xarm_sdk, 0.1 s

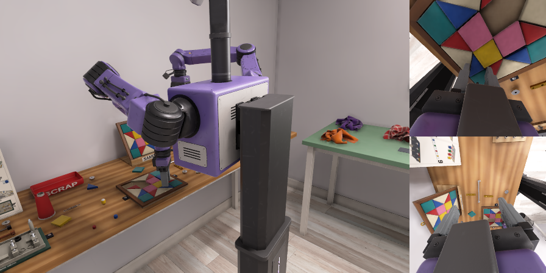R 510 -301 333, 0 0 -100, -100 -1 0, 94. L 349 13 39, 0 0 -100, 60 -80 0, 38. Base. Camera -400 662 577, 59 -74 -33, -79 -61 -5
right.set_servo_cartesian([510.4, -301.0, 332.5, 180.0, -0.1, -89.5])
right.set_gripper_position(847)
left.set_servo_cartesian([349.3, 12.7, 38.5, -180.0, 0.0, 37.0])
left.set_gripper_position(341)
base.move(0.0, 0.0, 0.0)

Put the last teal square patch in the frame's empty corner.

right.set_servo_cartesian([510.4, -300.7, 332.7, 180.0, -0.1, -89.5])
left.set_servo_cartesian([379.0, 24.1, 74.4, -180.0, 0.0, 40.5])
left.set_gripper_position(567)
base.move(0.1, 0.0, 0.0)
